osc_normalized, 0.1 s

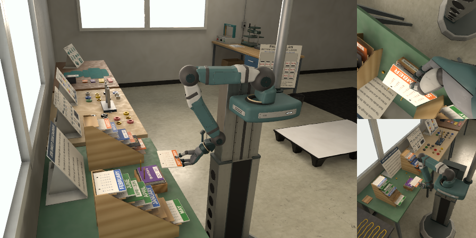R -63 -368 970, -21 -98 -5, -10 7 -99, 0, tips 15 39 123, 21 53 124, 4 53 124. Base. Camera 1205 -822 1750, -87 31 -38, 33 94 2

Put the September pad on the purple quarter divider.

[0.000, 0.000, 0.000, 0.000, 0.000, 0.000, 1.00, 0.000, 0.000, 0.000, 0.000, 0.000, 0.000, 0.000, 0.000, 0.000, -0.056, 0.000, 0.000]
